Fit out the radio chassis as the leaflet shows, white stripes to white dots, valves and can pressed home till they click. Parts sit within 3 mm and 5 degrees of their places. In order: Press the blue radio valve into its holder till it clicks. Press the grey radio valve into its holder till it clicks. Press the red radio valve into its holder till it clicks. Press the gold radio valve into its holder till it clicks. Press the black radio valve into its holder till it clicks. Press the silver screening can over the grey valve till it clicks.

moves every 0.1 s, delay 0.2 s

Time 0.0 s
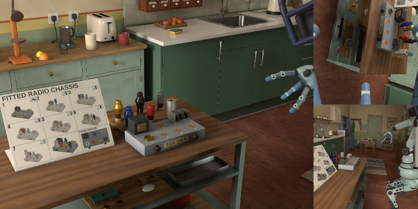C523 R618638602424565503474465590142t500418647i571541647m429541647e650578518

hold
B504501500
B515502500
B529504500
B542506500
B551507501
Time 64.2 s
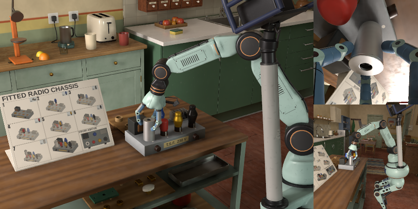C523 R494681633478597510456499410049t500469646i530519646m473516646e586591605

R501475499502500504500t500487500i511505501
R503469498504500509500i502500500
R504467498506500514500
R508468497507500516500i498498500
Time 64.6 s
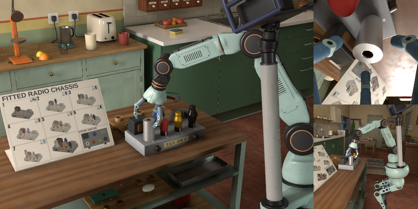C523 R494672633471595513456499410080t500452646i543526646m460523647e592587603

R511469495507500516500
R516471493508500517500
R520475492508500517500
R521483491506500514500
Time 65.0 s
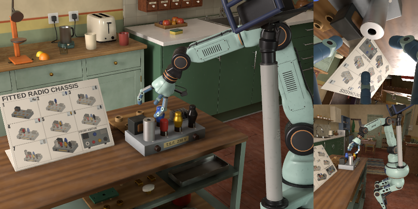C523 R499658632448582524457498410079t500452646i541524646m459523647e610579597

R519490491504500511500
R511496494502500506500
hold
hold
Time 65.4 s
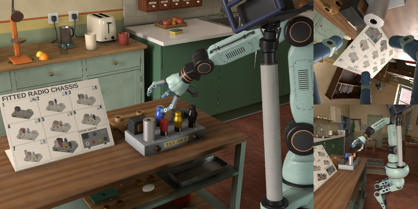C523 R506653628435571529457497410079t500452646i541524646m459523647e624575594

hold
hold
hold
hold
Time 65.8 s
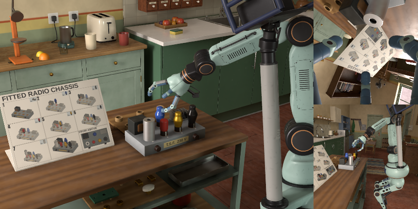C523 R506653628436571529457497410079t500452646i541524646m459523647e624575594

hold
hold
hold
hold
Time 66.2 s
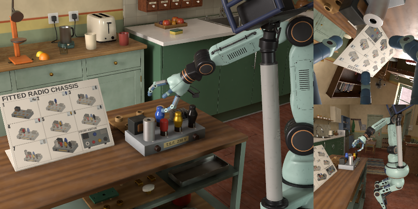C523 R506653628436571529457497410079t500452646i541524646m459523647e624575594

hold
hold
hold
hold
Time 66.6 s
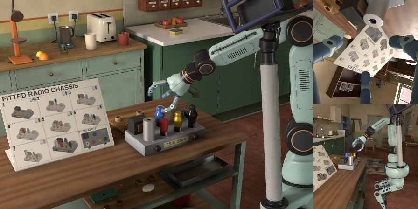C523 R506653628436571529457497410079t500452646i541524646m459523647e624575594

done
